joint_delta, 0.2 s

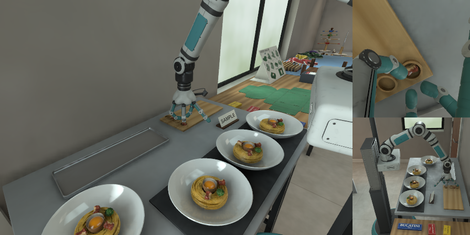R joints 11 54 93 0 32 -93, 612 -102 41, 0 0 -100, 12 99 0, 28, tips 0 -22 133, 111 -36 131, 13 17 133, -13 18 133, -111 -36 131. Torso joints 829. Base. Camera 201 557 456, 51 -73 -46, -83 -56 -3

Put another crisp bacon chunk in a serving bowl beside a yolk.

R499522492500485501501t500500500i502499499m500500500r500500500l498499499 B500500500
